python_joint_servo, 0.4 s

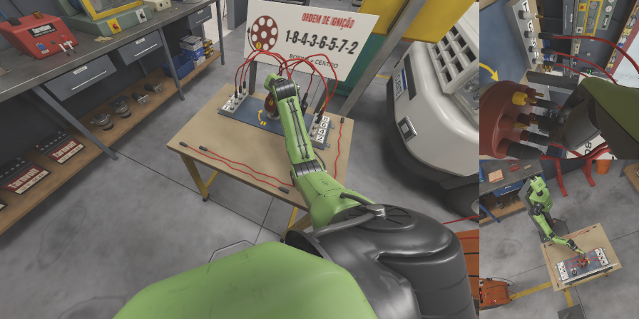R joints 35 22 86 -56 -50, 705 -406 180, 43 -76 -49, 88 47 5, 2, tips 16 35 124, 16 59 125, 7 45 63, -10 43 56. Torso joints 676. Base. Head -18 56. Camera 118 -22 599, 53 -17 -83, -31 -95 0
arm.servo_j([0.617, 0.381, 1.502, -0.975, -0.869])
arm.gripper.move(0.002)
arm.move_thumb(0.016, 0.035, 0.124)
arm.move_index(0.016, 0.059, 0.125)
arm.move_middle(0.007, 0.045, 0.063)
arm.move_ring(-0.010, 0.043, 0.056)
torso.move(0.676)
base.move(0.000, 0.000, 0.000)
head.move(-0.315, 0.977)

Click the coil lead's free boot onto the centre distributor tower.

arm.servo_j([0.626, 0.377, 1.483, -0.982, -0.863])
arm.gripper.move(0.000)
arm.move_thumb(0.020, 0.060, 0.113)
arm.move_index(0.020, 0.035, 0.114)
arm.move_ring(-0.010, 0.044, 0.056)
